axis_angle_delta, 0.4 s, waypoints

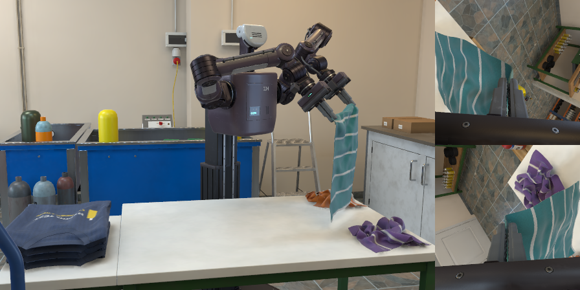R 581 -118 1195, 67 18 -72, -69 -20 -69, 3. L 520 96 1227, 67 18 -72, 69 20 69, 2. Base. Camera 1479 -1461 1349, -73 66 -16, 67 74 0

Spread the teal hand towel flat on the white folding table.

right position: -1.3 -0.3 7.2; rotation: 0.09 -0.66 -0.75 12.0; gripper: 0.0
left position: 2.1 0.5 7.3; rotation: 0.11 -0.66 -0.74 12.1; gripper: 0.1
base: 0.0 0.0 0.0
